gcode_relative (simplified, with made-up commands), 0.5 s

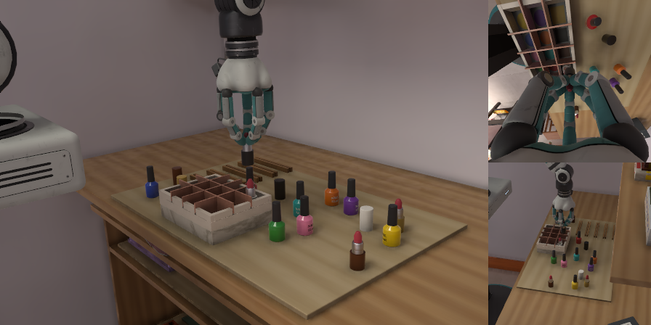R 507 -4 1037, 0 0 -100, 50 -87 0, 9, tips 0 -13 145, 12 -4 145, 8 10 146, -7 10 145, -11 -4 146. Base. Camera -30 -738 1270, 56 78 -30, 80 -59 -5

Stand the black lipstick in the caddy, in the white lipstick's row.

G91 G1 X-13.6 Y61.5 Z-8.4 A0.0 B0.0 C0.0 S0.0
